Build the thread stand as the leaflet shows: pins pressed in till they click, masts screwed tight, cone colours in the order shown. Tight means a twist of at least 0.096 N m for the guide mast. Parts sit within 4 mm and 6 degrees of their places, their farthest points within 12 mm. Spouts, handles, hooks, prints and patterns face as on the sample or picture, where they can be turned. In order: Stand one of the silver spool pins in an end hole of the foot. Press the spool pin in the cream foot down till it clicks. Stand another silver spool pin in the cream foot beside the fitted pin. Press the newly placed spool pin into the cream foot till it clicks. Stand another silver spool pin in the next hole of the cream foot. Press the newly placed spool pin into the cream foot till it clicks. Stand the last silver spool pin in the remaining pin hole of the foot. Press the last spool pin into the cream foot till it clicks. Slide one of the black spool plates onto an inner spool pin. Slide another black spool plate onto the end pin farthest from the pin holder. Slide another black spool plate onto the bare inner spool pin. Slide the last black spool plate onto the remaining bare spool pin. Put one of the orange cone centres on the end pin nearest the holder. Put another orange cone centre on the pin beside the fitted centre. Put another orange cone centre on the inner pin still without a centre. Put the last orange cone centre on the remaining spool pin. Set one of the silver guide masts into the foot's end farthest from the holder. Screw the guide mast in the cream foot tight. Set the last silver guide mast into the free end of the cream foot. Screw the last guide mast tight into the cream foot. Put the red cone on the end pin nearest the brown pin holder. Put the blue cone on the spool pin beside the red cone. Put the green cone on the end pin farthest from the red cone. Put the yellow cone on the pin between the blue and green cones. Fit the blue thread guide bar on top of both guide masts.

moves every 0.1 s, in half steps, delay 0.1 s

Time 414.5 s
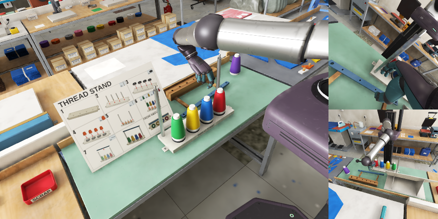C540 R532647463503600502564499424054t515512624i524581625m506581626r490540566l478539560e528561402

hold
hold
hold
R502514498
R502526498
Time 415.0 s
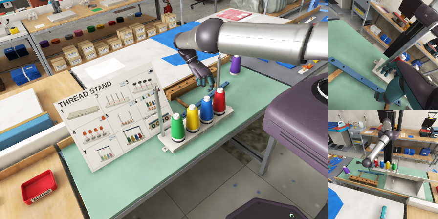C540 R532649463503600502565500424054t515512624i524581625m506581626r490540566l478539560e529564402

R502526498
R502514498
hold
hold
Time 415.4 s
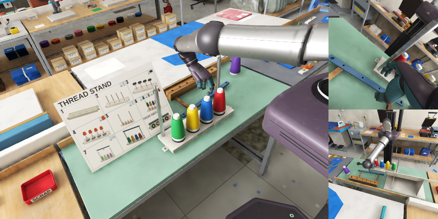C540 R532653463503600502565500424054t515512624i524581625m506581626r490540566l478539560e530566403

hold
R502514500t500512500i500488500m500489500
R504532498t500504500i500498500m500497499
R504554498500500498500t500503500i500497500m500496500
R504564498t500504500i500495500m500495500
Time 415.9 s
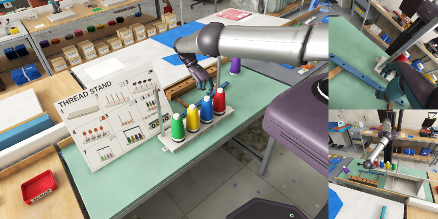C540 R532655463503600502565500424040t515519625i524574626m506574626r490540566l478539560e531568403

R502556498t500504500i500494500m500495500
R502540498t500505500i500495500m500495500
R504526498m500498499
R504518498t500507499i499496499m500496499r500500499l500500499
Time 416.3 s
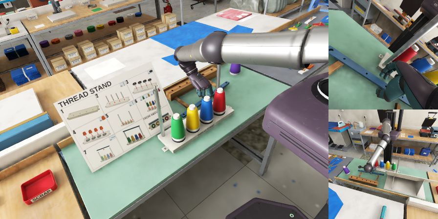C540 R532665463504600502565499424034t515522625i524570626m506570625r490540566l478539560e534575406

R502512498t500502500i500499500m501500500r500500501l501500500
Rm500501501
Rr500500501
hold
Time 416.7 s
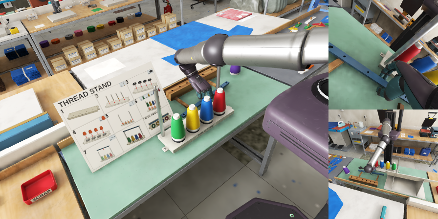C540 R532668463504600503565499424029t515525624i524569625m507569625r490540566l479539560e536577406

hold
Rt500506500i500494500m500494500
hold
Rt500506500i500494500m500494500
Rt500505500i500493500m500494500
